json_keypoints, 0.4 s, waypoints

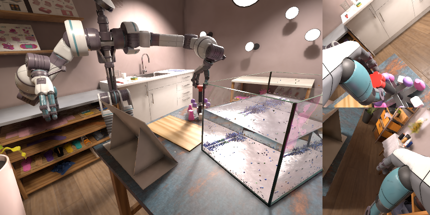R 447 -362 252, 0 0 -100, 100 0 0, 119, tips 21 -14 152, 30 130 154, 6 130 155. L 467 529 238, 0 -1 -100, 99 11 0, 45, tips 22 -26 153, 30 -91 154, 6 -92 155. Camera 1262 -199 470, -84 42 -34, 47 88 -7
{"right": {"points": [447.5, -362.0, 371.8, 378.0, -362.0, 251.9, 517.0, -362.1, 251.8], "thumb": [21.3, -13.6, 151.9], "index": [29.9, 129.6, 153.6], "middle": [5.7, 130.3, 154.5]}, "left": {"points": [466.8, 530.0, 357.9, 498.7, 532.7, 237.9, 434.6, 525.5, 238.0], "thumb": [22.3, -26.5, 152.6], "index": [30.2, -91.2, 154.4], "middle": [5.6, -91.6, 154.5]}}

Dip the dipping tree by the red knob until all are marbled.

{"right": {"points": [447.3, -362.6, 371.7, 377.7, -362.6, 251.7, 516.7, -362.6, 251.6], "thumb": [21.2, -13.5, 151.9], "index": [30.0, 129.5, 153.6], "middle": [5.7, 130.2, 154.5]}, "left": {"points": [466.4, 530.0, 358.0, 506.1, 534.2, 238.0, 426.3, 525.2, 238.1], "thumb": [21.8, -18.2, 152.9], "index": [30.1, -98.3, 154.5], "middle": [5.5, -98.2, 154.6]}}
